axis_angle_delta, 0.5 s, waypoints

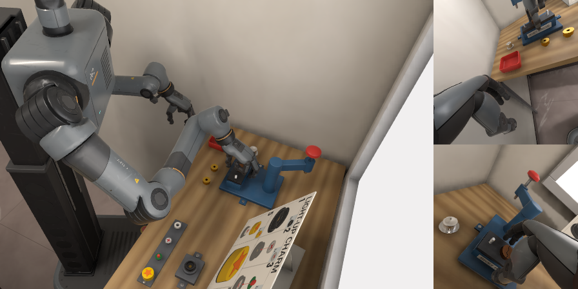R 536 -6 56, 0 0 -100, 90 -43 0, 67, tips 17 5 124, 27 89 125, 6 89 124, -13 41 67. L 314 237 44, -10 -1 -99, -99 -5 10, 40, tips 17 -18 123, 26 -75 124, 6 -75 125, -13 -40 67. Base. Camera 385 -759 932, 6 70 -71, 100 -2 6

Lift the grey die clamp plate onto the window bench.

right position: 0.0 0.0 0.0; gripper: 5.2; thumb: 0.0 0.9 0.0; index: 0.0 -0.9 0.0; middle: 0.0 -0.8 0.0; ring: 0.0 0.0 0.0
left position: 0.0 0.0 0.0; gripper: 4.1; thumb: 0.0 0.0 0.0; index: 0.0 0.0 0.0; ring: 0.0 0.0 -0.1
base: 0.0 0.0 0.0
